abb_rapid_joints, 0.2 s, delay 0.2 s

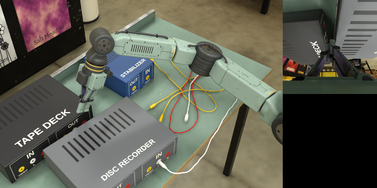R joints 26 96 -72 65 100 -86 -27, 884 169 144, 16 41 -90, -93 36 0, 0. Torso joints 602. Base. Camera 322 845 1038, 32 -64 -70, -90 -44 -1
MoveAbsJ [25.7,96.2,-72.1,65.4,100.0,-85.7,-26.7], vmax, fine, tool0;
g_MoveTo 0.0;
Set_torso [602.4];
Set_base [0.0,0.0,0.0];

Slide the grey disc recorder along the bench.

MoveAbsJ [24.0,93.2,-74.7,65.5,98.0,-82.0,-26.5], vmax, fine, tool0;
g_MoveTo 0.4;
Set_base [0.2,0.0,0.0];
